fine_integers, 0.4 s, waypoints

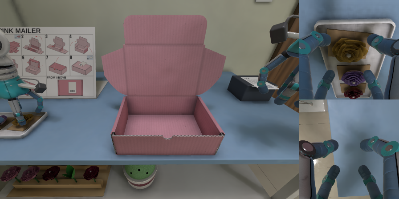R 397 -280 154, 4 12 -99, 69 -72 -6, 45, tips 0 -29 123, 29 0 123, 0 29 123, -29 0 123. L 473 401 42, -1 18 -98, -71 -70 -12, 69, tips 0 41 123, 41 0 123, 0 -41 123, -41 0 123. Base. Head 0 32. Camera 166 0 286, 85 0 -53, 0 -100 0
39672,-28008,15387,-28210,-11264,-1269,4464,0,-2896,12309,2909,0,12293,0,2908,12314,-2938,0,12337,47341,40079,4217,-27471,11382,1108,6863,0,4088,12273,4089,0,12332,0,-4115,12316,-4093,0,12294,0,0,0,-9,5571

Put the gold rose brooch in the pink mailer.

39662,-28020,15387,-28211,-11264,-1269,4514,0,-2919,12351,2882,0,12364,0,2940,12358,-2866,0,12360,47298,40109,2647,-27457,11372,1075,5393,0,3329,12276,3251,0,12336,0,-3277,12319,-3261,0,12297,-1,-1,5,-3,5571
